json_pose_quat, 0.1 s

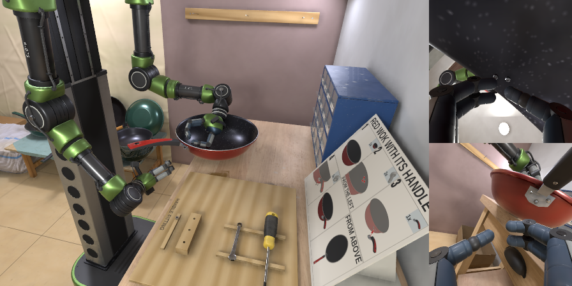R 255 3 863, 33 93 14, 77 -35 54, 16, tips 0 -17 129, 12 16 131, -12 16 130. L 323 52 956, -53 -77 -35, 77 -26 -58, 10, tips 0 14 129, 12 -13 130, -12 -13 130. Base. Camera 699 -742 1439, -29 82 -49, 94 34 2
{"right": {"position": [0.255, 0.003, 0.863], "rotation": [0.243, -0.406, -0.517, -0.713], "gripper": 0.016, "thumb": [0.000, -0.017, 0.129], "index": [0.012, 0.016, 0.131], "middle": [-0.012, 0.016, 0.130]}, "left": {"position": [0.323, 0.052, 0.956], "rotation": [0.085, 0.560, 0.601, -0.564], "gripper": 0.010, "thumb": [0.000, 0.014, 0.129], "index": [0.012, -0.013, 0.130], "middle": [-0.012, -0.013, 0.130]}, "base": [0.000, 0.000, 0.000]}

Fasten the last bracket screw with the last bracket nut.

{"right": {"position": [0.254, -0.007, 0.852], "rotation": [0.197, -0.293, -0.646, -0.677]}, "left": {"position": [0.320, 0.050, 0.956], "rotation": [0.025, 0.500, 0.659, -0.562], "index": [0.012, -0.014, 0.130]}}
